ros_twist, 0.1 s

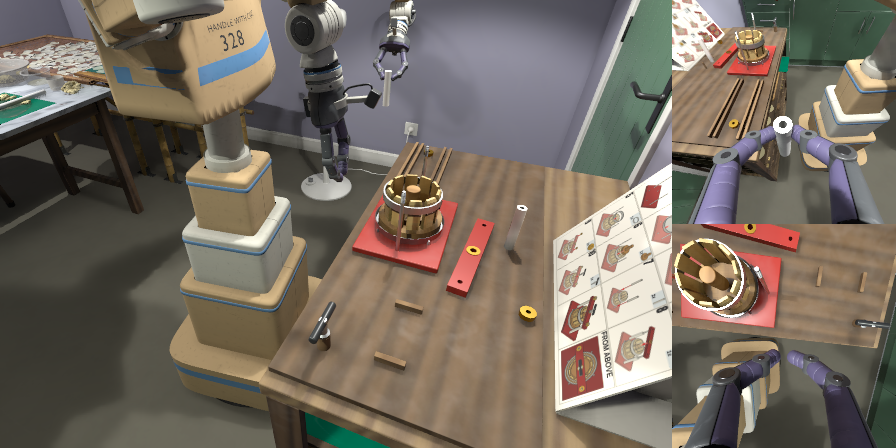R 389 -284 1037, 18 -3 -98, -7 -100 2, 7, tips 0 -12 146, 0 11 147. L 387 333 1018, -2 -81 -59, -100 2 0, 13, tips 0 15 146, 0 -15 146. Base. Camera 534 -889 1394, -19 77 -61, 97 24 0

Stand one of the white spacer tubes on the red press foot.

right_twist: {linear: {x: 0.008, y: 0.004, z: -0.002}, angular: {x: 0.00, y: 0.00, z: 0.00}}
right_gripper: {position: 0.007}
right_thumb: {thumb_x: 0.000, thumb_y: 0.000, thumb_z: 0.000}
right_index: {index_x: 0.000, index_y: 0.000, index_z: 0.000}
left_twist: {linear: {x: 0.011, y: 0.007, z: -0.005}, angular: {x: 0.00, y: 0.00, z: 0.00}}
left_gripper: {position: 0.000}
left_thumb: {thumb_x: 0.000, thumb_y: 0.000, thumb_z: 0.000}
left_index: {index_x: 0.000, index_y: 0.000, index_z: 0.000}
cmd_vel: {linear: {x: 0.170, y: 0.050}, angular: {z: 0.19}}
